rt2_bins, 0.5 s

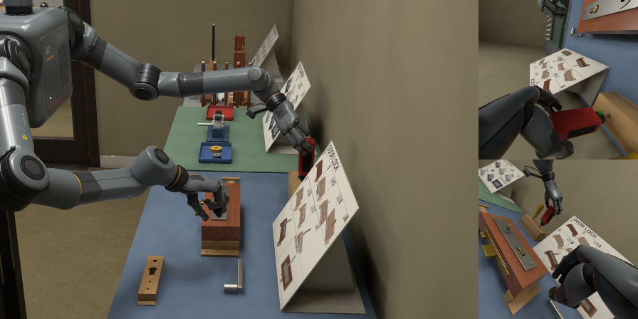R 514 -95 136, 25 12 -96, 86 42 28, 16, tips 17 31 124, 25 63 125, 6 63 125, -13 40 66. L 771 217 210, 70 1 -71, -2 100 -1, 61, tips 17 -8 124, 27 -85 125, 6 -86 124, -13 -40 67. Base. Camera 586 -1481 826, 0 93 -37, 100 1 3

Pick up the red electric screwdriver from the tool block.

0 128 128 128 128 128 128 212 128 128 128 128 128 128 128 128 128 128 128 128 128 128 127 128 128 128 122 128 124 128 128 132 128 128 132 128 128 128 128 128 128 128
